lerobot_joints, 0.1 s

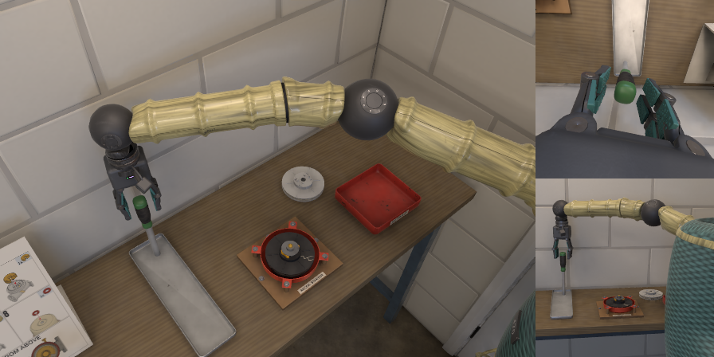R joints 105 0 61 37 122 86 -105, 997 43 218, -1 0 -100, 67 74 -1, 56. Torso joints 698. Base. Camera 463 503 1042, 28 -59 -76, -91 -42 0
{"j1.pos": 105.2, "j2.pos": -0.3, "j3.pos": 61.1, "j4.pos": 37.1, "j5.pos": 122.5, "j6.pos": 86.2, "j7.pos": -105.5, "grip.pos": 50, "t1.pos": 698.1, "forward.pos": 0.0, "left.pos": 0.0, "turn_left.pos": 0.0}

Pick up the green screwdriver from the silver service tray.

{"j1.pos": 105.1, "j2.pos": -0.2, "j3.pos": 59.4, "j4.pos": 38.2, "j5.pos": 123.8, "j6.pos": 84.6, "j7.pos": -105.5, "grip.pos": 50, "t1.pos": 698.1, "forward.pos": 0.0, "left.pos": 0.0, "turn_left.pos": 0.0}
